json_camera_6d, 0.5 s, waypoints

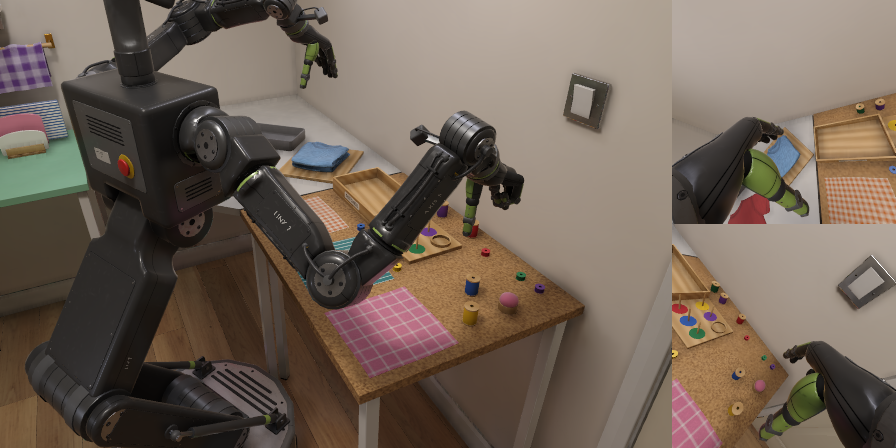R 272 -16 943, 8 84 54, 69 -44 58, 96, tips 15 -12 123, 24 105 124, 6 106 125, -10 40 66, -22 39 60. L -43 -368 1303, 1 85 52, -62 42 -67, 96, tips 15 12 123, 21 -106 124, 4 -106 125, -13 -107 122, -28 -104 102. Base. Camera 731, -1 -85 -52
{"right": {"position": [0.272, -0.016, 0.943], "rotation": [-0.721, -0.327, 0.611, 0.689, -0.439, 0.577], "gripper": 0.096, "thumb": [0.015, -0.012, 0.123], "index": [0.024, 0.105, 0.124], "middle": [0.006, 0.106, 0.125], "ring": [-0.010, 0.040, 0.066], "little": [-0.022, 0.039, 0.060]}, "left": {"position": [-0.043, -0.368, 1.303], "rotation": [0.785, 0.315, -0.533, -0.619, 0.416, -0.666], "gripper": 0.096, "thumb": [0.015, 0.012, 0.123], "index": [0.021, -0.106, 0.124], "middle": [0.004, -0.106, 0.125], "ring": [-0.013, -0.107, 0.122], "little": [-0.028, -0.104, 0.102]}, "base": [0.000, 0.000, 0.000]}

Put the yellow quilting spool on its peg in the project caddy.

{"right": {"position": [0.275, 0.101, 0.998], "rotation": [-0.764, -0.325, 0.558, 0.646, -0.404, 0.648], "gripper": 0.096, "thumb": [0.015, -0.012, 0.123], "index": [0.024, 0.105, 0.124], "middle": [0.005, 0.106, 0.125], "ring": [-0.010, 0.040, 0.066], "little": [-0.021, 0.039, 0.060]}, "left": {"position": [-0.043, -0.367, 1.303], "rotation": [0.785, 0.314, -0.534, -0.619, 0.416, -0.666], "gripper": 0.096, "thumb": [0.015, 0.012, 0.123], "index": [0.021, -0.106, 0.124], "middle": [0.004, -0.106, 0.125], "ring": [-0.013, -0.107, 0.122], "little": [-0.028, -0.104, 0.102]}, "base": [0.000, 0.000, 0.000]}
